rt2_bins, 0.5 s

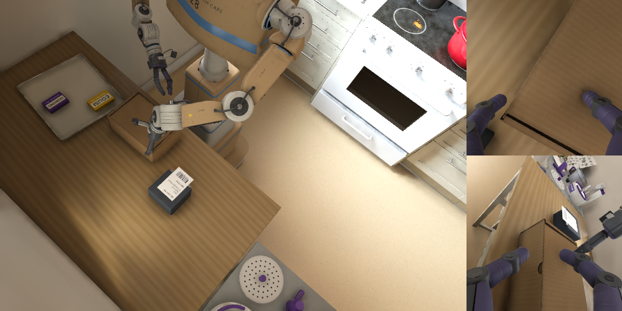R 261 -30 153, 41 80 -43, 70 2 72, 36, tips 0 -27 146, 0 26 147. L 440 57 107, 8 -28 -96, -81 -58 10, 93, tips 0 56 146, 0 -54 147. Base. Camera 828 541 1286, -42 -16 -89, -63 76 16

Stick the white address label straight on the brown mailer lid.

0 128 129 128 128 128 128 182 128 128 128 128 128 128 128 130 152 74 124 143 115 128 120 128 128 137 128 128 128 128
